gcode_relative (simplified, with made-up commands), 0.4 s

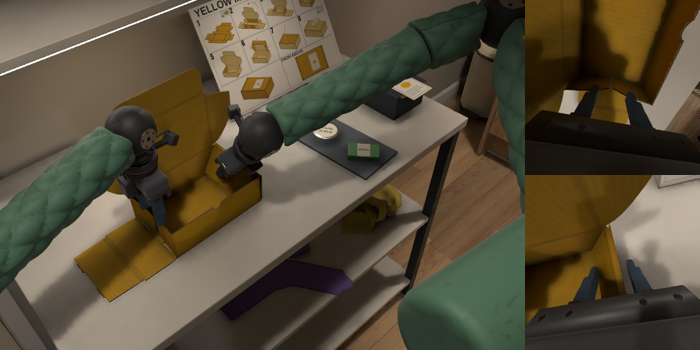R 766 -61 49, 58 5 -82, 13 -99 3, 49. L 716 150 80, 1 0 -100, -99 -13 -1, 49. Camera 1 328 841, 61 -38 -69, -55 -83 -3

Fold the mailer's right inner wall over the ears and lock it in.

T1 G91 G1 X1.1 Y-7.8 Z-8.5 A-1.2 B0.1 C0.1 S28.3
T2 G91 G1 X-0.5 Y2.5 Z0.1 A0.0 B0.0 C0.1 S51.9
